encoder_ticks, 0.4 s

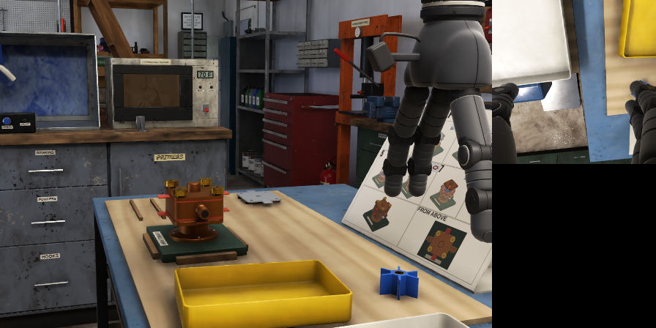R joints 148 64 -146 118 -79 19 65, 603 -513 205, 0 1 -100, 36 93 1, 152, tips 0 -90 177, 15 89 178, -15 89 178. Torso joints 655. Base. Camera 152 -927 331, 47 87 -16, 88 -47 1
3736,2776,383,3390,1155,2262,2791,152,0,-90,177,15,89,178,-15,89,178,655,0,0,2048

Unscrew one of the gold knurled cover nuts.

3694,2705,444,3463,1206,2279,2976,123,0,-74,176,15,69,178,-15,69,178,655,0,0,2048
